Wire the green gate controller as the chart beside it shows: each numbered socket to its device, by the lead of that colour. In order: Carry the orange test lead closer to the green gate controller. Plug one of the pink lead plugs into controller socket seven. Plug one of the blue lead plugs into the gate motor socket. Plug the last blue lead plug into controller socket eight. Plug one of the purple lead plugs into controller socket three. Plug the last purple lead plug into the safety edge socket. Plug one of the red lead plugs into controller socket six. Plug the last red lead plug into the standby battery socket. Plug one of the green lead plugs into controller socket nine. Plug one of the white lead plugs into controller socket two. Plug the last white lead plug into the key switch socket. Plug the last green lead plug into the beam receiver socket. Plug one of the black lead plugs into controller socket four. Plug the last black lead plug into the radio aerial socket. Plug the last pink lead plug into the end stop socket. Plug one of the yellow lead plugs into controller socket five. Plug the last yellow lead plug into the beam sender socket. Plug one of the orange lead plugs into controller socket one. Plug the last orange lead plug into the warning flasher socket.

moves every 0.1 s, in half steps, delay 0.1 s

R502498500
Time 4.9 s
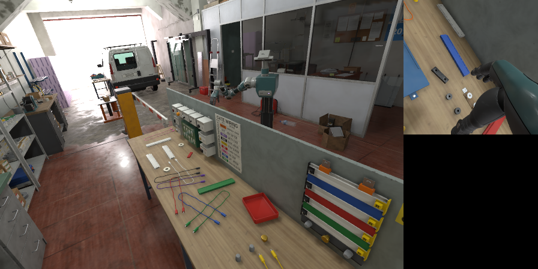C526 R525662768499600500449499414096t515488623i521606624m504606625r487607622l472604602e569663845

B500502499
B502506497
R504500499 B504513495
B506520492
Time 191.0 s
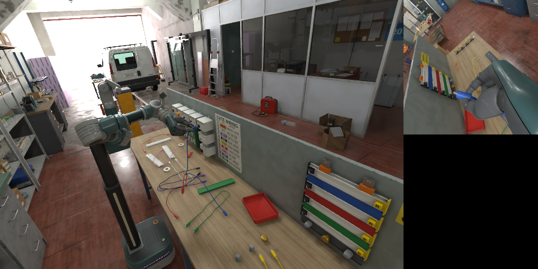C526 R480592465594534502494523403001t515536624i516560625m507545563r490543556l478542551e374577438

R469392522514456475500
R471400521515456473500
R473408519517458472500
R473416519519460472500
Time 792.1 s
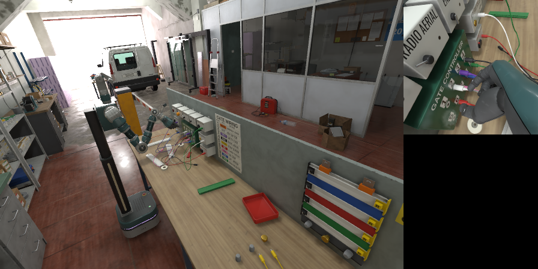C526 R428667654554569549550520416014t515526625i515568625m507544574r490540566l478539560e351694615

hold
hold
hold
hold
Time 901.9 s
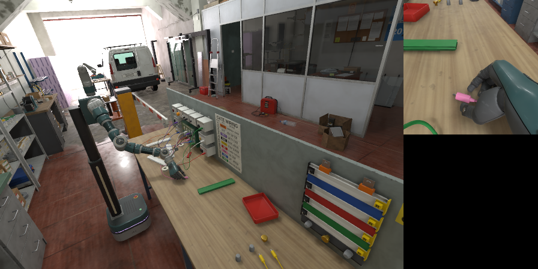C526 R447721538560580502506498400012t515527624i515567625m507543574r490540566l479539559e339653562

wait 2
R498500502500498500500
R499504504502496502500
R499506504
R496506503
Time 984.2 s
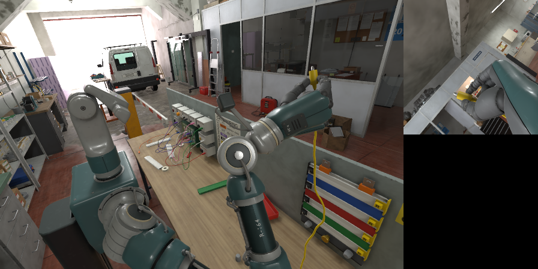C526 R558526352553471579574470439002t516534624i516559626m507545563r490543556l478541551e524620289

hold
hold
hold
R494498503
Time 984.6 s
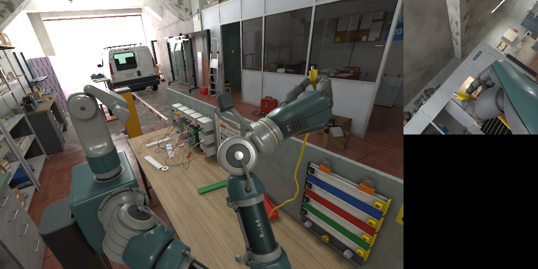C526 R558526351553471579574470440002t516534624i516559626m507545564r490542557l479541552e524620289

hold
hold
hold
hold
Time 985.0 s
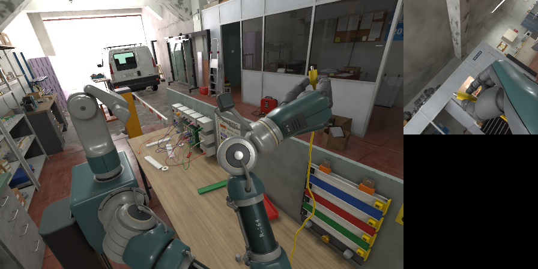C526 R558526352553471579574470440002t516534624i516559626m507545564r490542557l479541552e524620289

hold
hold
hold
B500503500
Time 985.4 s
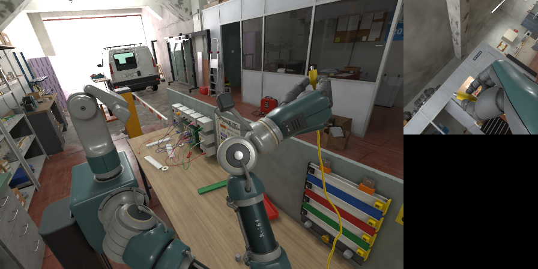C526 R558526352553471579574470440002t516534624i516559626m507545564r490542557l479541552e524620289

B499507500
B499512500
B498516500
B498520500
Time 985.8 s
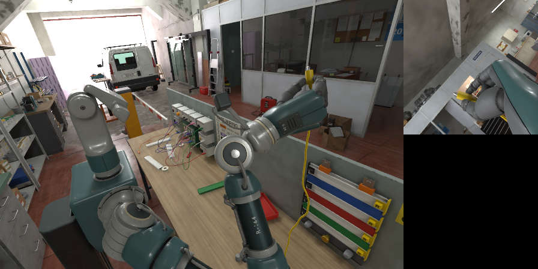C526 R556526354553471579574470440002t516534624i516559626m507545564r490542557l479541552e523620291

R494498503 B497523501
B497527501
B497531501
B497535500
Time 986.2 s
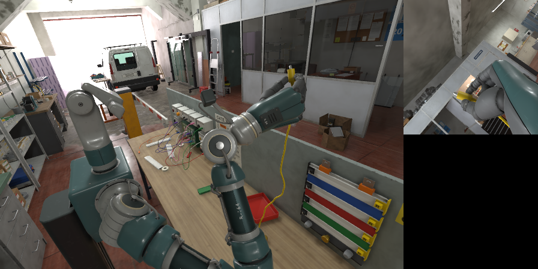C526 R550526363553471580574470440002t516534624i516559626m507545564r490542557l479541552e517620299

B496538500
B495542500
B495545501
B495549501
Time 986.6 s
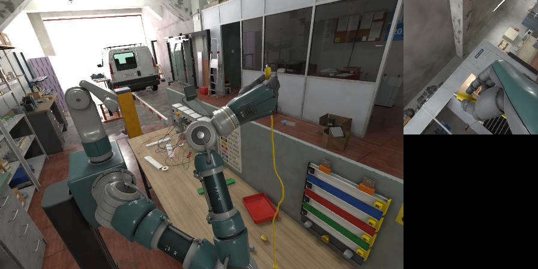C526 R540526376553471580574470440002t516534624i516559626m507545564r490542557l479541552e508620312

B495552501
B494555501
B494557501
B493560501
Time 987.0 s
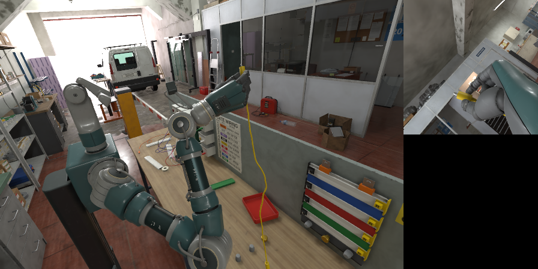C526 R527526395553471580574470440002t516534624i516559626m507545564r490542557l479541552e496620330

B493563501
B493565501
B493567501
B493569501
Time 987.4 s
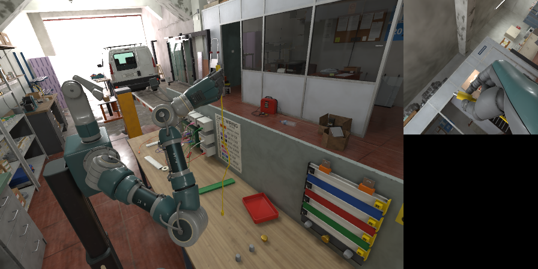C526 R511526417552471580574470440002t516534624i516559626m507545564r490542557l479541552e480620351

B493571501
B492573501
B492575501
B492576501
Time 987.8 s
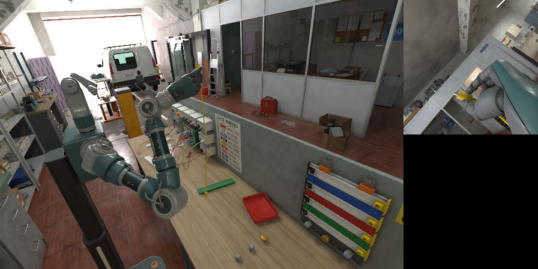C526 R494526442552471580574470440002t516534624i516559626m507545564r490542557l479541552e463620375

B492577501
B492577501
B492578501
B492578501
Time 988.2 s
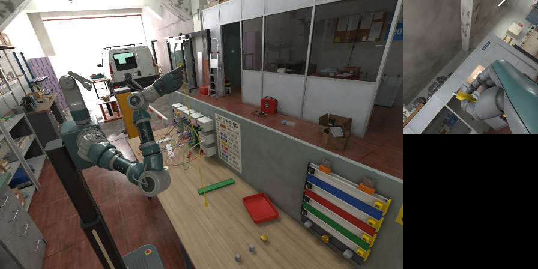C526 R474526468552471580575470441002t516534624i516559626m507545564r490542557l479541552e444620402

B491579501
B491579501
B491578501
B492578502
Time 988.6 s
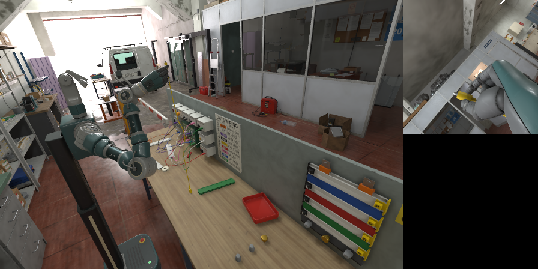C526 R454526495552471580575470441002t516534624i516559626m507545564r490542557l479541552e424620429

B492577502
B492577501
B492575501
B492574501
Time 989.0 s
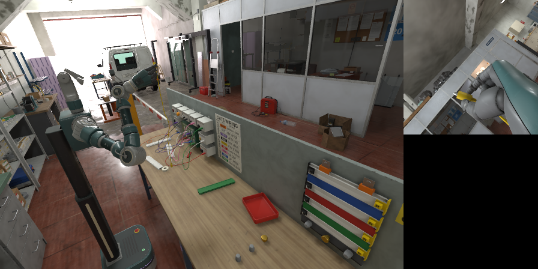C526 R435526522551471581575470441002t516534624i516559626m507545564r490542557l479541552e405620455

B492572501
B493571501
B493569501
B493567501
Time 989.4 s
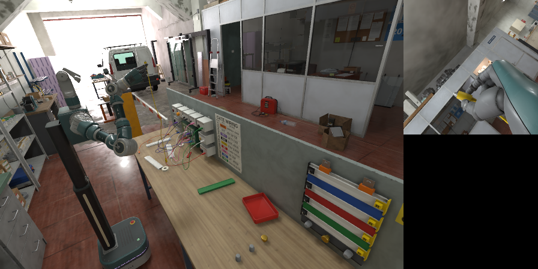C526 R416526546551471581575470441002t516534624i516559626m507545564r490542557l479541552e386620480

B493565501
B493563501
B494560501
B494557501
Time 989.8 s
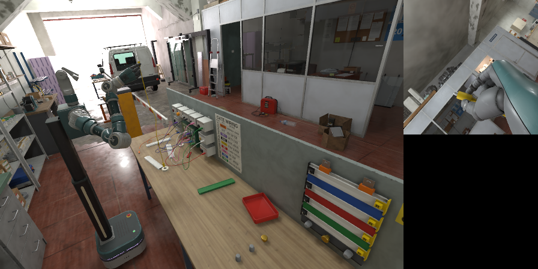C526 R400526569551471581575470442002t516534624i516559626m507545564r490542557l479541552e370620503

B494554501
B494551501
R494498501 B495548500
B496545500
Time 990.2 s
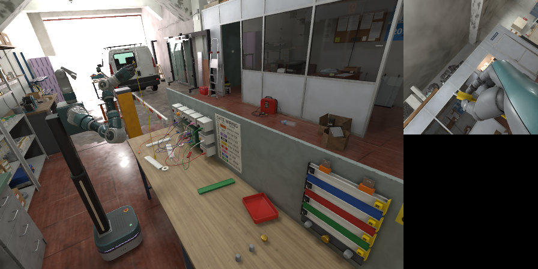C526 R386526587551471581576470442002t516534624i516559626m507545564r490542557l479541552e356620521

B496542500
B496538501
B496534501
B497530501
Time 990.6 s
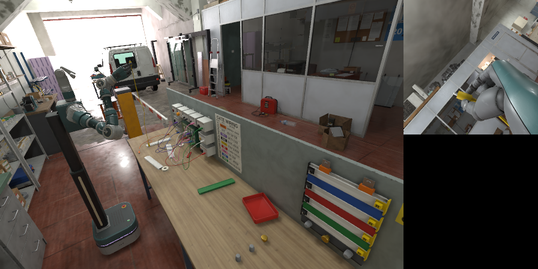C526 R376526601551471581576470442002t516534624i516559626m507545564r490542557l479541552e345620536

B497526500
Rt500508498 B498523500
B498519500
B498515500
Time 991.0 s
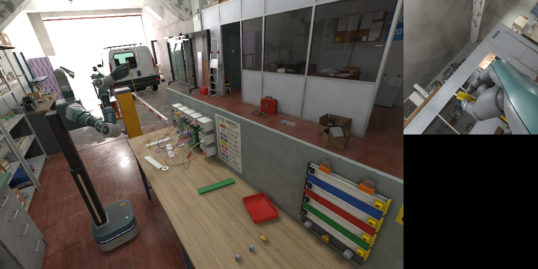C526 R369526609551471581576470442002t515534624i516559626m507545564r490542557l479541552e338620545

B499511500
B499507500
hold
hold
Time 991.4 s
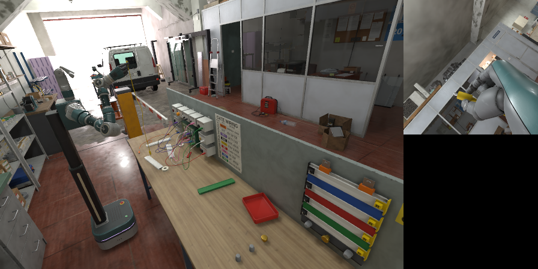C526 R367526613551471581576470442002t515535624i516560626m507545565r490542557l479541552e335620549

hold
hold
hold
hold
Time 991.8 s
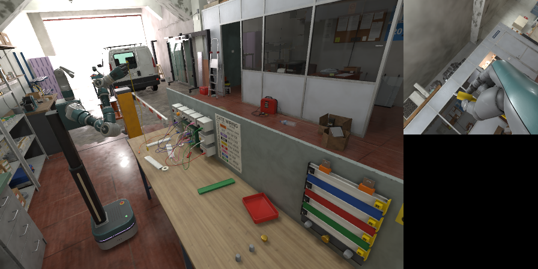C526 R367526612551471581576470442002t515535624i516560626m507545565r490542557l479541552e335620549

hold
hold
hold
hold
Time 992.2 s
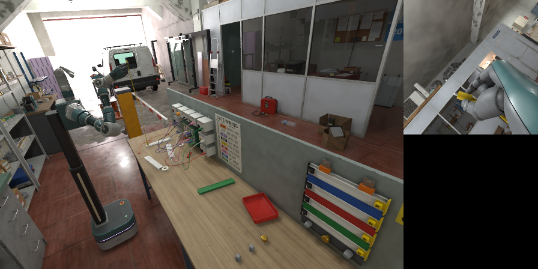C526 R367526613551471581576470442002t515535624i516560626m507545565r490542557l479541552e335620549

hold
hold
hold
hold
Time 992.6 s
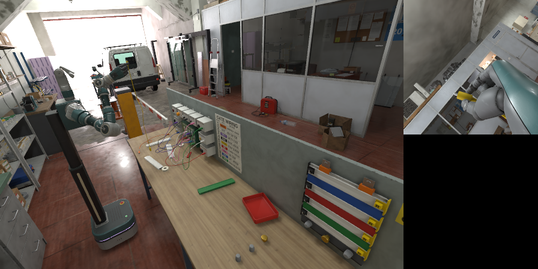C526 R367526613551471581576470442002t515535624i516560626m507545565r490542557l479541552e335620549

hold
hold
hold
hold
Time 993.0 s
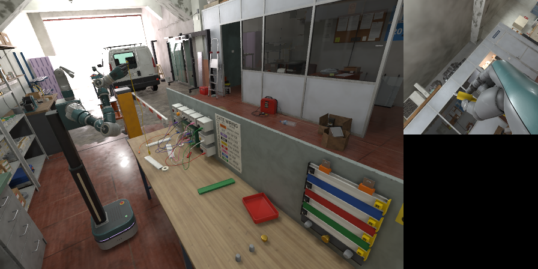C526 R367526613551471581576470442002t515535624i516560626m507545565r490542557l479541552e335620549

hold
hold
hold
hold
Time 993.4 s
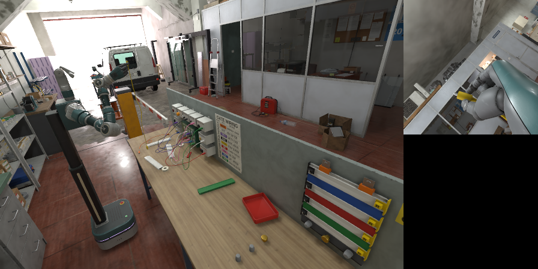C526 R367526613551471581576470442002t515535624i516560626m507545565r490542557l479541552e335620549

hold
hold
hold
hold
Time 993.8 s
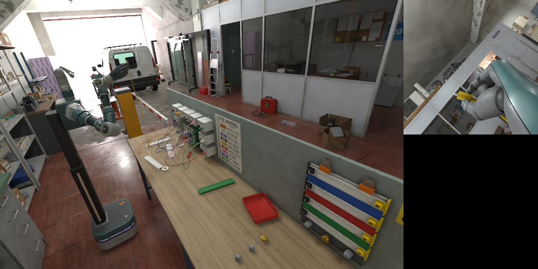C526 R367526613551471581576470442002t515535624i516560626m507545565r490542557l479541552e335620549

hold
hold
hold
hold
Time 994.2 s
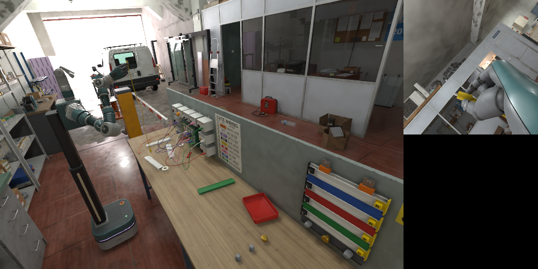C526 R367526613551471581576470442002t515535624i516560626m507545565r490542557l479541552e335620549

hold
hold
hold
hold
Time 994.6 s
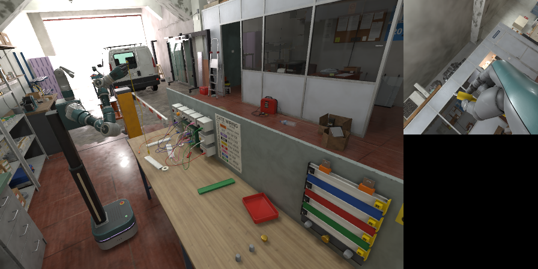C526 R367526613551471581576470442002t515535624i516560626m507545565r490542557l479541552e335620549

hold
hold
hold
hold
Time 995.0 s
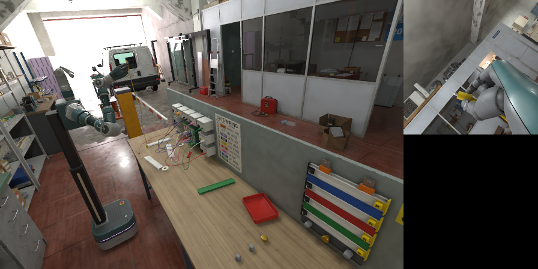C526 R367526613551471581576470442002t515535624i516560626m507545565r490542557l479541552e335620549

hold
hold
hold
hold
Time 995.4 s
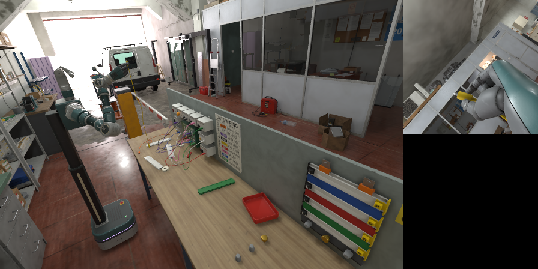C526 R367526613551471581576470442002t515535624i516560626m507545565r490542557l479541552e335620549

hold
hold
hold
hold
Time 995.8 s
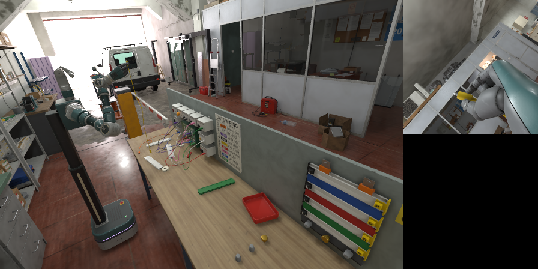C526 R367526613551471581576470442002t515535624i516560626m507545565r490542557l479541552e335620549

hold
hold
hold
hold
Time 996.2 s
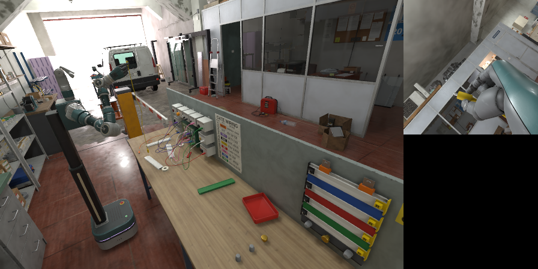C526 R367526613551471581576470442002t515535624i516560626m507545565r490542557l479541552e335620549

hold
hold
hold
hold
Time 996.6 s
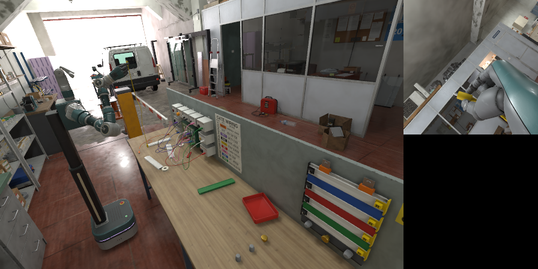C526 R367526613551471581576470442002t515535624i516560626m507545565r490542557l479541552e335620549

hold
hold
hold
Rt502508498
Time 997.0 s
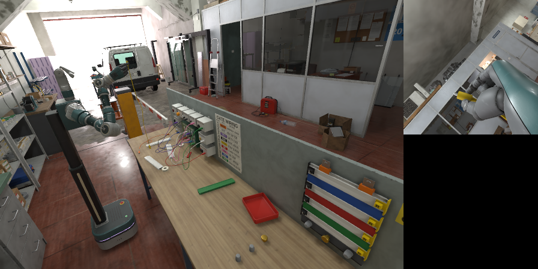C526 R367526613551471581576470442002t515535624i516560626m507545565r490542557l479541552e335620549

hold
hold
hold
hold
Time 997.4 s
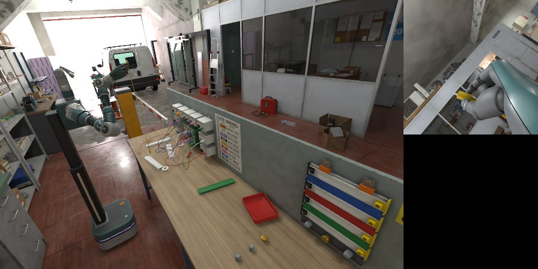C526 R367526613551471581576470442002t516535624i516560626m507545565r490542557l479541552e335620549

hold
hold
hold
hold
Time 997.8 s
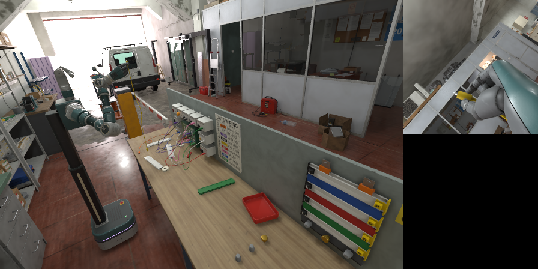C526 R367526613551471581576470442002t516535624i516560626m507545565r490542557l479541552e335620549

hold
hold
hold
hold
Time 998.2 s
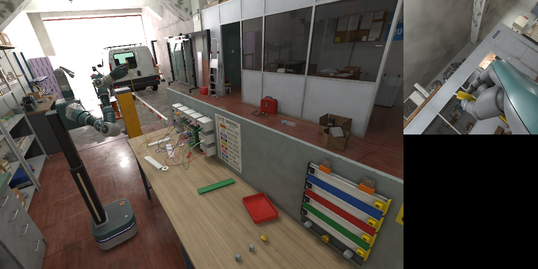C526 R367526613551471581576470442002t516535624i516560626m507545565r490542557l479541552e335620549

hold
hold
hold
hold
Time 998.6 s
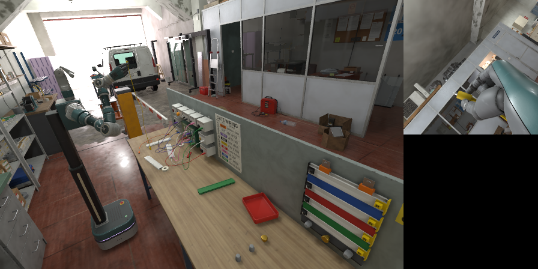C526 R367526613551471581576470442002t516535624i516560626m507545565r490542557l479541552e335620549

R492498522500498500500
R486498547498496502500
R483498574497494505500
R479498589497492507500
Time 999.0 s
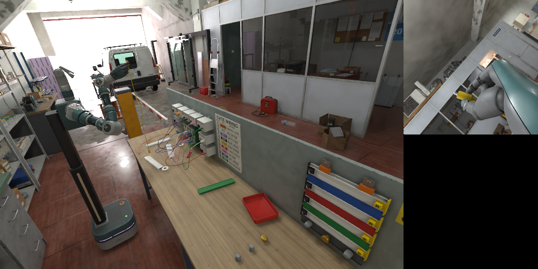C526 R366526618549472582577471443002t516535624i516560626m507545565r490542557l479541552e337619553

R478498593497490507500e527476572
R478498593497490505500t500507498e521478573
R478498591497492505500e519480572
R478498591497492507500
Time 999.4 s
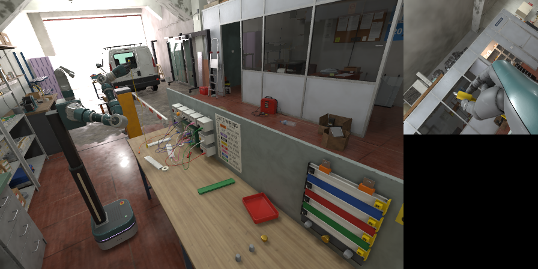C526 R362526638545476586582473449002t516535624i516560626m507545565r490542557l479541552e344614569

R478498593497490507500
R478498595497490505500
R482500595497490505500e500482569
R488502594497492507500e499486563
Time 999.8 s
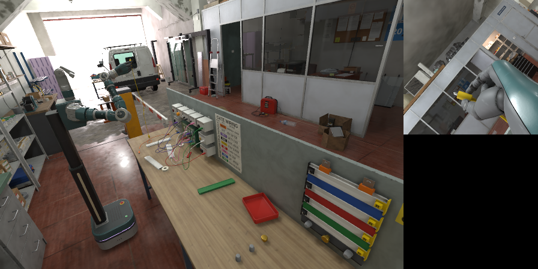C526 R358526658540479589586476455002t515535624i516560626m507545565r490542557l479541552e346610587

R500504591497490507500e496490556
R512506591497490507500
R526510587497490507500t500508498i501492498
R534512585497490507500t501510497i502491497
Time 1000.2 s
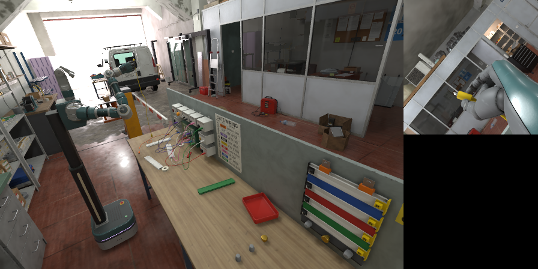C526 R360527677535483592590479462002t515535624i516560626m507545565r490542557l479541552e345608599

R539512582497490507500t501508498i501492498e492498536
R541512580497490507500t501509497i501490497m500500499e492496534
R541512580499492506500t501511497i501489497r499501499l500500499e490496536
R541512582499492506500t502512496i502488496e489494539
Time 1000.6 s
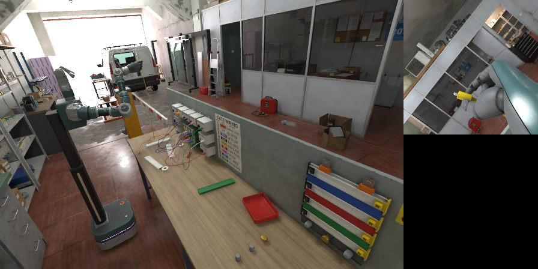C526 R369530695529487595594483469002t515535624i515560626m507545564r490542557l479541552e343608608

R541514582497490507500t502514495i503486495m500500499e489488539
R541514582497490507500t502515495i503485495r500500499e487488539
R540518578497492507500e487482539
R536526575497492507500
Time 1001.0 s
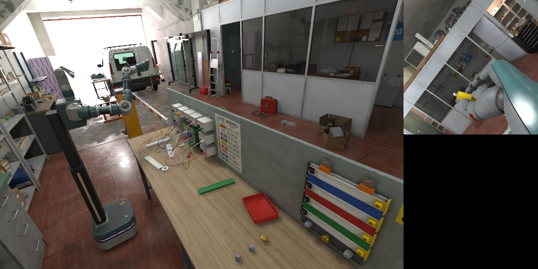C526 R378534712523490597596487475001t515536624i517559626m507545563r490543556l478541551e341605617

R520548557499492504500l500501500
R504570536500494502500
R481580505500498502500t502512496i501487496e496560489
R460576483t502508497i500492497e497566474
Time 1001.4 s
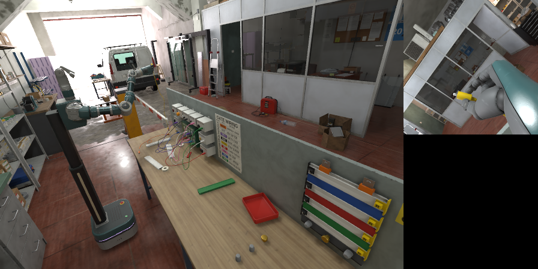C526 R382545723519491598598490480001t515536624i517559626m507545563r490543556l478542551e338608622

R444566469t501507498i500493498m500500501e496566468
R433560465498500500500t502508497i501492497r500500501l501499501e492564469
R435562467494502501500t501510497i501490497l501500500e492558469
R441568468492504501500t502511496i502489496m500500499r500500499e490554469
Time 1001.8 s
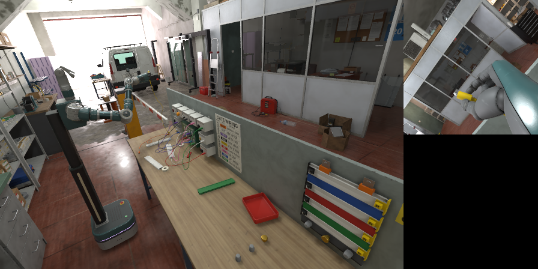C526 R371560716520492598597491480002t516535624i516560626m507545564r490543557l478542552e337622616

R452574470490504502500t501513496i502487496r500500499e490550467
R459578473486506502500t501514495i502486495e488548468
R465582474485508505500t502515495e486544470
R467584473485508505500e486542470
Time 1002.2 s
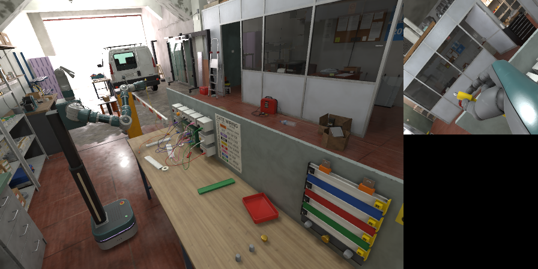C526 R362576710524500597597491476001t515536624i516559626m507545563r490543556l478542551e335633609

R467584473485508505500e486540468
R468582471485508505500e484538468
R470580467483508505500e484536468
R473580462481508507500e484534466
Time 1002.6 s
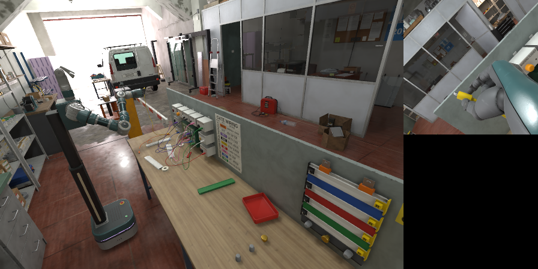C526 R356594703529512595596492472001t516536624i516559626m507545563r490543556l478542551e332641603

R476576458481510509500t501513496i502487496e485530464
R478574455481510509500t501514495i502486495e485526464
R477574453481512509500e485526464
R479574451481512509500e483524464
